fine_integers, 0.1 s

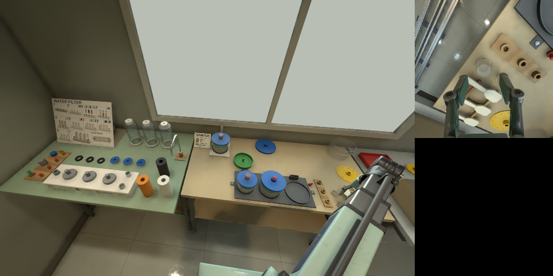R 491 -429 80, 0 0 -100, 76 65 0, 54. Base. Camera 38 181 801, 73 9 -67, 13 -99 0
49105,-42945,8004,13197,28450,3,5416,0,0,0

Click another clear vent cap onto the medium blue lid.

49118,-43045,5404,13193,28455,1,5416,2,-17,0
